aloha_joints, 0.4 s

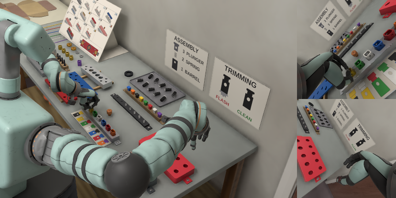R joints 68 125 -56 119 122 -51 22, 452 -425 193, 0 0 -100, 99 17 0, 37, tips 13 14 105, 18 65 105, 3 64 106. L joints 97 61 -94 140 61 -93 132, 439 102 38, 9 -2 -100, -98 17 -9, 0, tips 15 -29 90, 16 -47 92, 6 -37 57. Torso joints 160. Base. Camera -229 -843 934, 59 55 -60, 69 -72 3
[1.686, 1.057, -1.646, 2.443, 1.067, -1.620, 2.299, 0.00, 0.015, -0.029, 0.090, 0.016, -0.047, 0.092, 0.006, -0.037, 0.057, 1.181, 2.175, -0.977, 2.076, 2.134, -0.883, 0.391, 0.46, 0.013, 0.014, 0.105, 0.018, 0.065, 0.105, 0.003, 0.064, 0.106, 0.160, 0.000, 0.000, 0.000]

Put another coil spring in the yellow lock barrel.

[1.685, 1.057, -1.646, 2.443, 1.067, -1.620, 2.299, 0.08, 0.015, -0.024, 0.091, 0.015, -0.052, 0.092, 0.006, -0.037, 0.056, 1.181, 2.175, -0.977, 2.076, 2.134, -0.884, 0.391, 0.47, 0.013, 0.014, 0.105, 0.018, 0.065, 0.106, 0.003, 0.064, 0.106, 0.160, 0.000, 0.000, 0.000]
